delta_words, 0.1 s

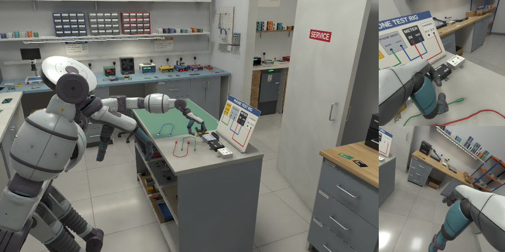R -200 423 802, 0 100 0, 99 0 12, 119, tips 21 -14 152, 30 130 154, 6 130 155. L 54 839 1878, -1 94 -33, -100 -1 0, 11, tips 24 -36 134, 26 -80 135, 8 -54 93. Base. Camera 1825, 0 38 93, 100 0 0

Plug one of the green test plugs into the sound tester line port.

R right 0 L down 13 away 9 tipaway 0 open 1t500500500i500500500m500500500 B500500500
